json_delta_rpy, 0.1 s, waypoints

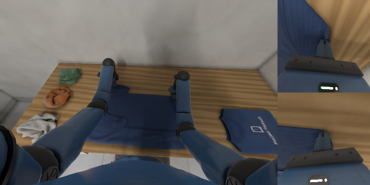R 582 -233 819, 1 0 -100, 24 -97 0, 4. L 672 228 823, 3 0 -100, 100 0 3, 4. Base. Head 3 54. Camera 104 4 1530, 58 3 -81, 5 -100 0

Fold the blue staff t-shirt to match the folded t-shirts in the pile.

{"right": {"position": {"x": -2.0, "y": 0.4, "z": 7.0}, "rotation": {"roll": 0.0, "pitch": -1.2, "yaw": 3.5}, "grip": 0.00}, "left": {"position": {"x": -2.4, "y": 0.3, "z": 12.6}, "rotation": {"roll": -0.1, "pitch": 1.1, "yaw": 0.1}, "grip": 0.03}, "base": {"forward": 0.1, "left": -0.1, "turn_left": 0.0}, "head": {"pan": -0.1, "tilt": 0.0}}
